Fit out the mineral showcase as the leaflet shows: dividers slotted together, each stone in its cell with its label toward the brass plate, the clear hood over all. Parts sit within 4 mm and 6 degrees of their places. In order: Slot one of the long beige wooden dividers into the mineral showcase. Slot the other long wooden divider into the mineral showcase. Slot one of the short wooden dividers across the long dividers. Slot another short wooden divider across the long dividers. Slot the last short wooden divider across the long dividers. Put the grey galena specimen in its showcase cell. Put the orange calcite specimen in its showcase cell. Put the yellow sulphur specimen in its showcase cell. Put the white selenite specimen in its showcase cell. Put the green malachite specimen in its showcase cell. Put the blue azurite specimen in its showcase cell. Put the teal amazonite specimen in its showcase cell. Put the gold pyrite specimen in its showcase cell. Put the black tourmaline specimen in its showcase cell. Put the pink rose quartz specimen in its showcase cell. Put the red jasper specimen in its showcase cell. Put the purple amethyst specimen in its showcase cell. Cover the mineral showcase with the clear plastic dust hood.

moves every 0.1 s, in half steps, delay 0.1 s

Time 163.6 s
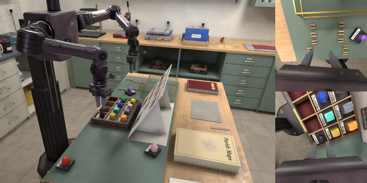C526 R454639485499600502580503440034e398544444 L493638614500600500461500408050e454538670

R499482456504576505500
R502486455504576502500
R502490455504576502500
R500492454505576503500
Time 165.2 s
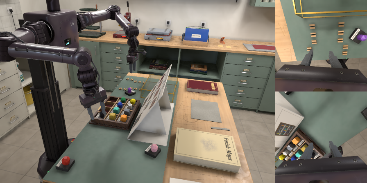C526 R456632453513599509420516442050e376548438 L493638614500600500461500408050e454539670

hold
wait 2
R496498503
hold
R498498504
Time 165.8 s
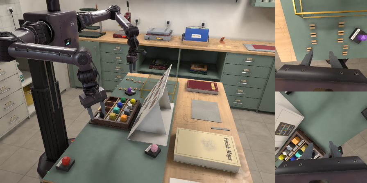C526 R456632453513599509420516442050e376548438 L493638614500600500461500408050e454539670

hold
hold
B500499501
B500493508
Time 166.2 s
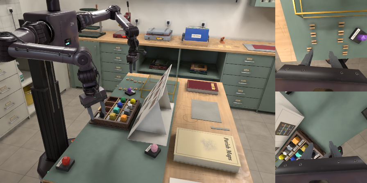C526 R457632454513599509420516442050e376548438 L493638614500600500461500408050e454539670

B499482522
B499469537
B499458549
B500452557
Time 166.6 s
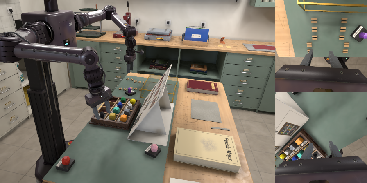C526 R464631453512599510426516435050e382548432 L486638616500600500469500405050e445539668

B500448562
B500449561
B500453557
B500460548
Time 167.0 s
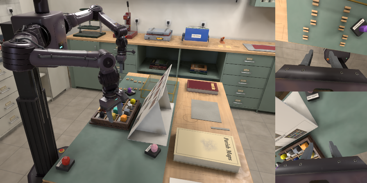C526 R479632450510599513439516422050e403548416 L471638614500600500488500401050e421539659

B499470537
B499482522
hold
hold
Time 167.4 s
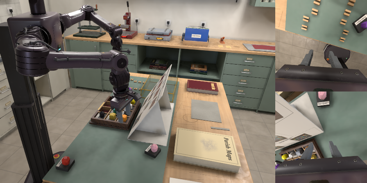C526 R488632450508599514447516417050e418548407 L464638613500600500497500400050e407539651

hold
hold
hold
hold
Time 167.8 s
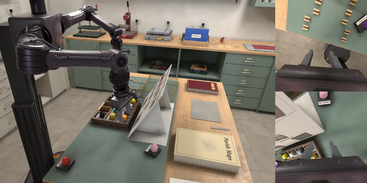C526 R488632451509599513447516417050e418548408 L464638614500600500497500400050e407539651

hold
hold
hold
R486504488
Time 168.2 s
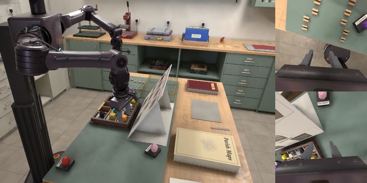C526 R488632451509599514447516417050e418548407 L464638613500600500497500400050e407539651

R476512469
R484526441
R506536421
R549536427500502500500
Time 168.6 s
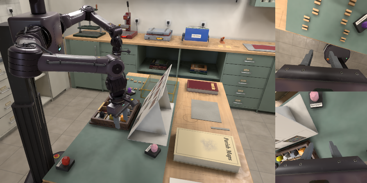C526 R485636441509599513447516417050e413549405 L464638614500600500497500400050e407539651

R586532442
R605526462
R606518473e602498567
R592512482498502499500
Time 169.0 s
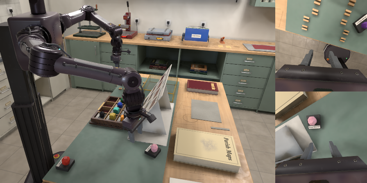C526 R504644429508599514446516417050e425551412 L464638613500600500497500400050e407539651

R573506487
R548504492
R531500497
R513498500
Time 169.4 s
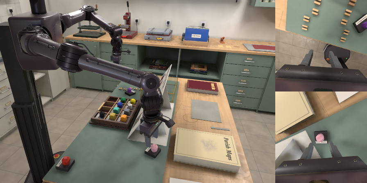C526 R519646426508599513445516418050e442552426 L464638613500600500497500400050e407538651

hold
R497498501
hold
hold
R498518504
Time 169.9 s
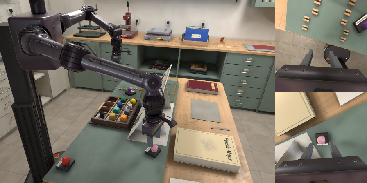C526 R521646426508599513445516418050e444553429 L464638613500600500497500400050e407538651

R499538506
R499544506
R501540507
R499526506
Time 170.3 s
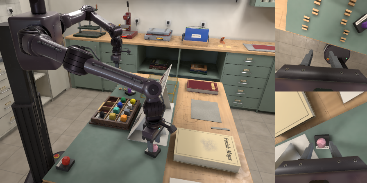C526 R521654427508599513445515418050e445557431 L464638614500600500497500400050e407538651

R497514505
hold
hold
R496498500500500500460
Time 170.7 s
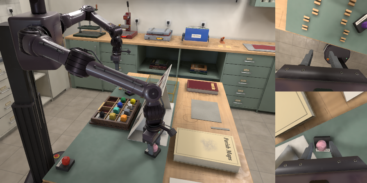C526 R522657427508599513445516418050e447560433 L464638613500600500497500400050e407538651

R496498500500500500460
R495498502498500499460
hold
R495496502501500498464
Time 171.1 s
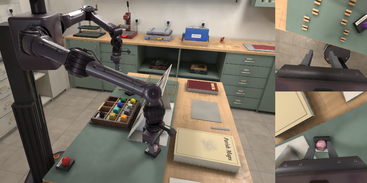C526 R522657427509599512445515418031e446560433 L464638614500600500497500400050e407538651

hold
R497498501500500500500
hold
hold
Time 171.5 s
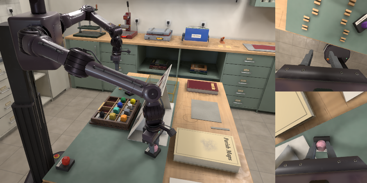C526 R522657427509599513446516418030e446560433 L464638613500600500497500400050e407538651

hold
hold
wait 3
R495496502
hold
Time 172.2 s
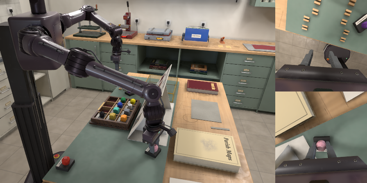C526 R522657427509599513446516418030e446560433 L464638613500600500497500400050e407538651

R495496502
hold
hold
R493476501500498500500
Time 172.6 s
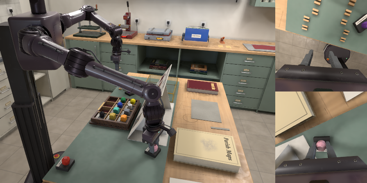C526 R522657427509599513446516418030e446560433 L464638613500600500497500400050e407538651

R483456502500494500500
R451448503500484500500
R414450503500474500500
R391460509500468500500
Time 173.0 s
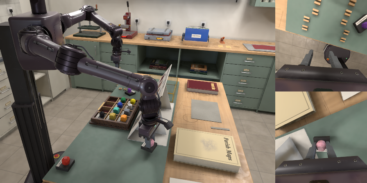C526 R515649427508599513453515413030e440554425 L464638614500600500497500400050e407538651

R380472519502466501500
R386476538502468501500
R400476559502468501500
R421474582499466502500
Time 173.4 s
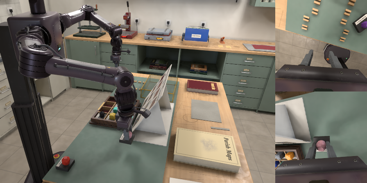C526 R490642433505599515476516404030e419551408 L464638613500600500497500400050e407538651

R445474602499466502500e500490500
R466476613501468503500e533488515
R486476618502468501500e554488530
R501478619500466500500e573484542
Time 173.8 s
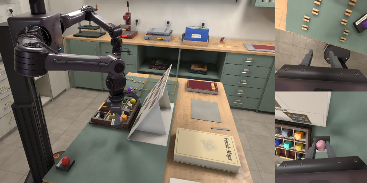C526 R480637456501599515501515401030e417549407 L464638614500600500497500400050e407539651

R511480618500468500500e582484554
R519482615500468500500e585486565
R525484614500468500500e584486575
R530484612500468500500e579486581
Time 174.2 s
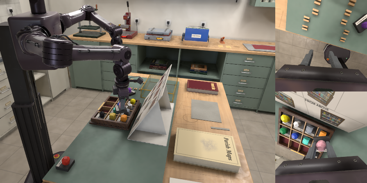C526 R483633482496599514526515405030e434546418 L464638614500600500497500400050e407538651

R534484605501470498500e570488586
R531486590501474498500e557492583
R524488572500478500500e544490574
R516492550502484501500
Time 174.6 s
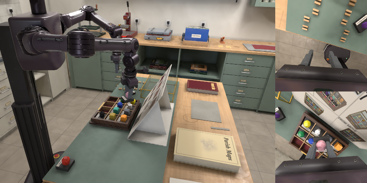C526 R490630504493599513546515413030e449543436 L464638614500600500497500400050e407539651

R511494531503490499500e517490539
R505496512501496498500
hold
hold
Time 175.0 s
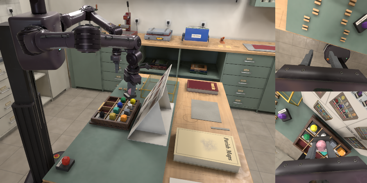C526 R493630510493599513552515416030e452541445 L464638614500600500497500400050e407538651

hold
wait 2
R499498497
R500500496
hold
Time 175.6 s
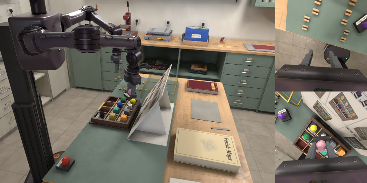C526 R493630510493599513552515416030e452541445 L464638614500600500497500400050e407539651

hold
hold
B500502497
B499506490
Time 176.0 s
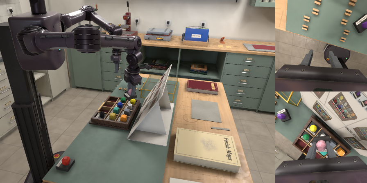C526 R493630509493599513551515416030e452541445 L464638614500600500497500400050e407539651

B499512479
B498519467
B498526457
B498532449
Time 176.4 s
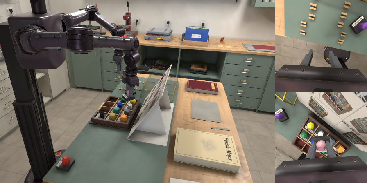C526 R490630505494599514545516412030e446541444 L469638611500600500489500401050e414539653

B498536441
B498539434
R497498501 B498542429
B498544426
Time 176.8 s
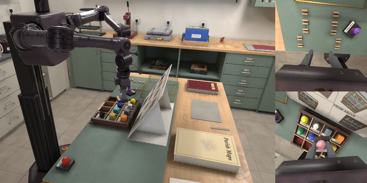C526 R481630498497599515527515405030e427541446 L481638606500600500470500405050e433539657

B498545424
B498545424
B498544426
B498542429
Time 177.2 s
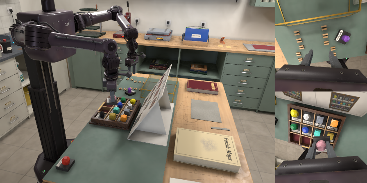C526 R468630490500599515504515401030e404541452 L493638596500600500449500414050e459539656

B498539434
B498536441
B498531449
B498525457
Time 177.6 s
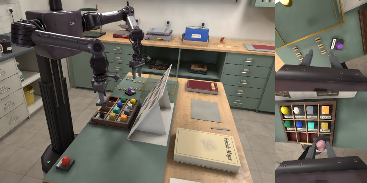C526 R456630487503599515484515402030e385541463 L502638585500600500433500426050e481539651

B498519467
B499513478
B499506489
hold
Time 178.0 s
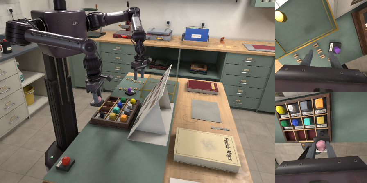C526 R450630486505599515476515404030e376541469 L505638580500600500426500432050e492538646

hold
hold
hold
R500500504
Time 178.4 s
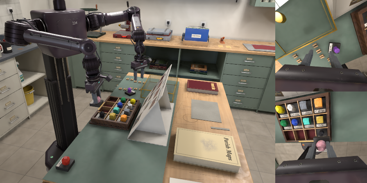C526 R450630486505599515475515404030e375541470 L504638579500600500426500433050e492539646

R505506516
R511514531
R520526552
R527536567
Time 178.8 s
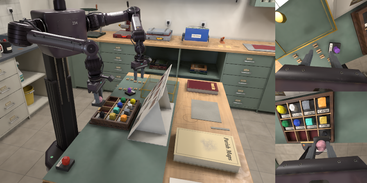C526 R452632491505599515475515404030e377542470 L504638579500600500426500433050e492539646

R526544562
R517544544500498500500
R507536524
R501524507
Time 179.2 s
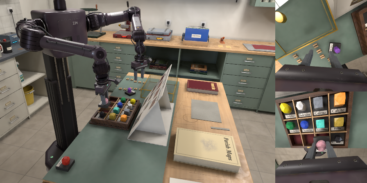C526 R458642503504599515476515404030e386548474 L505638580500600500426500433050e492539646

R497512501
R496502500
hold
hold
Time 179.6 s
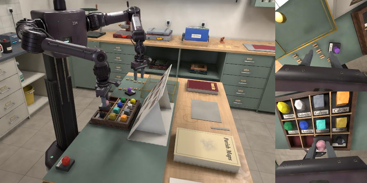C526 R458645503504599515476515404030e387550475 L504638579500600500426500433050e492539646

R497506501e507500504
R498516499e510506503
R498524499e511510506
R496528500
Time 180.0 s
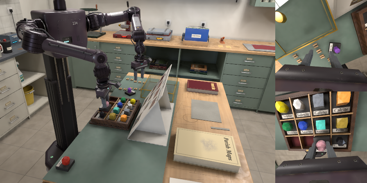C526 R458647503504599515476515404030e388550475 L505638580500600500426500433050e492539646

R496528500
R496524500
R497516501
R497508501
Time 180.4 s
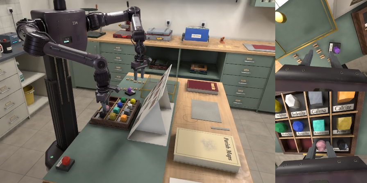C526 R458654503504599515476515404030e389553476 L505638579500600500426500433050e492538646

hold
hold
R498500499501500498510
R498500499501500498506
hold
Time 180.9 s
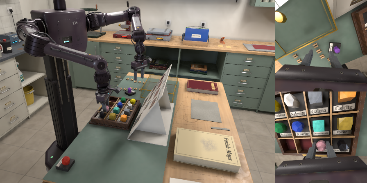C526 R458654503504599515476515404030e389554476 L505638580500600500426500433050e492538646

R497500501500500500500
hold
hold
R496494500
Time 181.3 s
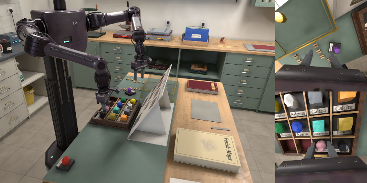C526 R458655503504599515476515404036e389554476 L505638579500600500426500433050e492538646

R496476495
R494454490500500500514
R493424480498500499500
R485410465496500495500
